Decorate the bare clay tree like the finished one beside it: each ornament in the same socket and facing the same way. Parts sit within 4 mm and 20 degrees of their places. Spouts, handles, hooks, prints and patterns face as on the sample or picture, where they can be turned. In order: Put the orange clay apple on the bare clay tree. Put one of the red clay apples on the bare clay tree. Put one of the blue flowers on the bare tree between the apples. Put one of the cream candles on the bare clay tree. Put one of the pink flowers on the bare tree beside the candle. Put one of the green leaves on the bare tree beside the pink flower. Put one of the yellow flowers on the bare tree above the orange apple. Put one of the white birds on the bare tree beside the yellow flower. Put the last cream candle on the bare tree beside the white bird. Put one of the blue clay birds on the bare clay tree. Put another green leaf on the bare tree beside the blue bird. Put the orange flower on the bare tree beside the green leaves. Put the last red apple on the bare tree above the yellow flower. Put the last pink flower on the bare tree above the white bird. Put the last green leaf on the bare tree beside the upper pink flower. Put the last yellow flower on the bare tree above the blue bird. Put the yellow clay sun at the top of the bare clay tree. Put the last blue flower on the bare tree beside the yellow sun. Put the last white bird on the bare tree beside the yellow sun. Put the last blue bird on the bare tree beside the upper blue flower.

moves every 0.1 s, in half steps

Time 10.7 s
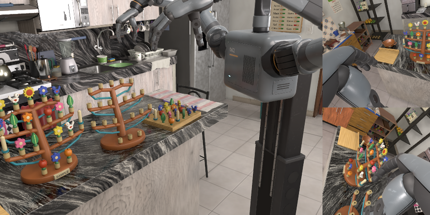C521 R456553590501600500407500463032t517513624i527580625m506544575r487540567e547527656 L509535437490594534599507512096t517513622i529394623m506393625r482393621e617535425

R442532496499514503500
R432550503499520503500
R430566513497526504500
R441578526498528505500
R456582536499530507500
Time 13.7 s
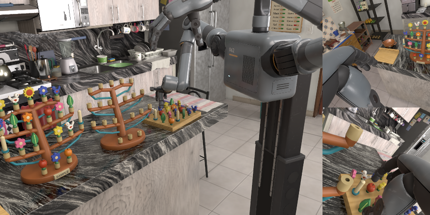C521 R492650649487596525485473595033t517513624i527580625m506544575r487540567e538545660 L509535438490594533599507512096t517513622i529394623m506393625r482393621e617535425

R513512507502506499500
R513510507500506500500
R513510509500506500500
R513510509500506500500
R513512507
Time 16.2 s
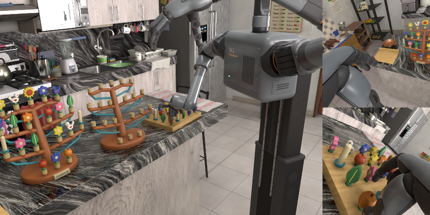C521 R508676656492595530502470595033t517513624i527580625m506544575r487540567e560581667 L508535437490594534599507512096t517513622i529394623m506393625r482393621e617535425

R500530500e520540490
R500518500e512524494
hold
R500502500
hold
hold
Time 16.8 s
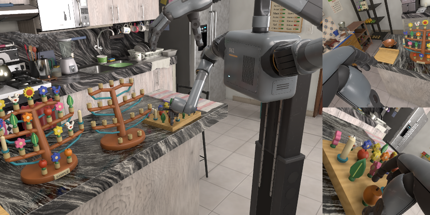C521 R508680656491595530502470595033t517513624i527580625m506544575r487540567e563587665 L509535437490594534599507512096t517513622i529394623m506393625r482393621e617536425

hold
Rt500503500i500498500
Rt500506500i500495500
Re510508497
Rt500504500i500495500
Rt500504500i500494500
Ri500494500
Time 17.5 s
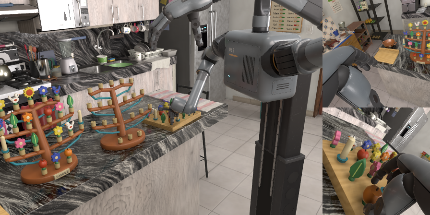C521 R508679656492595530502470595023t517519624i526573625m506544575r487540567e564587665 L509535437490594534599507512096t517513622i529394623m506393625r482393621e617535425

Rt500504500i500494500
Rt500504500i500494500
Rt500501499i500497499
Rt500505499i499494498m500500498r500500498
Ri500495498m500500497r500500497
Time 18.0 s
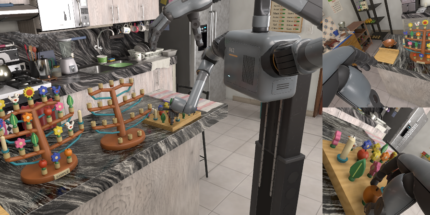C521 R508679656491595530502470595019t517520623i525569625m506544575r487541566e564587665 L509535437490594534599507512096t517513622i529394623m506393625r482393621e617535425

Rt501507499i500495499m500500497r500500497
Rm500500497r500500497
Rm500500497r500500497
Rt501505499m500500497r500500497
R500490500e507500501
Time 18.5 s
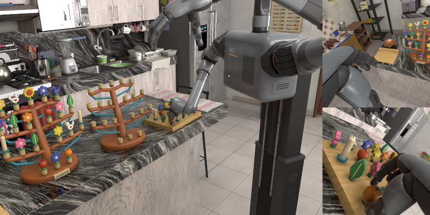C521 R508680656491595530502470595018t516521623i526569625m506544569r487541561e564587665 L509535437490594534599507512096t517513622i529394623m506393625r482393621e617535425

R502478499m500500498r500501498e513494503
R501464497
R495452494
R472450476
R448454455
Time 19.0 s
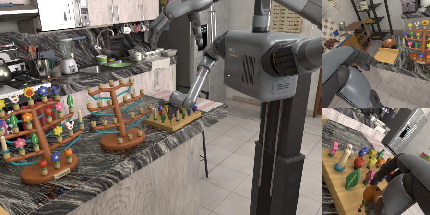C521 R506670654491595530502471596018t516521623i526569625m506544568r487542560e565584666 L509535438490594534599507512096t517513622i529394623m506393625r482393621e617535425

R431460439e452538482
R428466434e444546475
R425470433e434542468
R426472430e397494474
R427472432e367450473
